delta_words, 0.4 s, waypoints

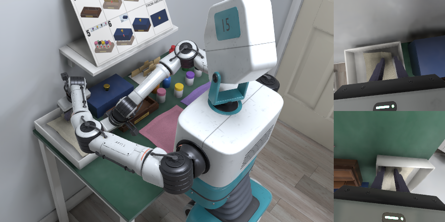R -183 1161 990, -43 89 16, -64 -17 -75, 34. L -322 1160 1114, -23 93 28, 69 -6 73, 34. Base. Camera 1194, 5 70 71, 100 -8 0

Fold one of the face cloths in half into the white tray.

R right 1 up 18 near 2 tipaway 0 L left 1 up 17 near 4 tipaway 0 B500500500
